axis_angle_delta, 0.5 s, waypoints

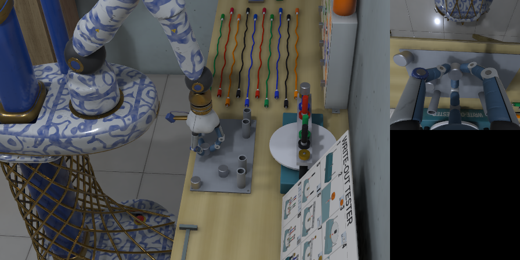R 373 -68 42, 0 0 -100, 50 87 0, 22, tips 0 -18 146, 17 10 146, -17 9 146. Base. Camera 544 -1331 1302, -11 72 -68, 99 8 -7

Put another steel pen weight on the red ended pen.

position: 14.9 2.5 11.4; rotation: -0.02 0.00 1.00 13.6; gripper: 0.8; thumb: 0.0 1.0 -0.5; index: -1.3 -0.7 -0.7; middle: 1.3 -0.7 -0.7
base: 0.0 0.0 0.0
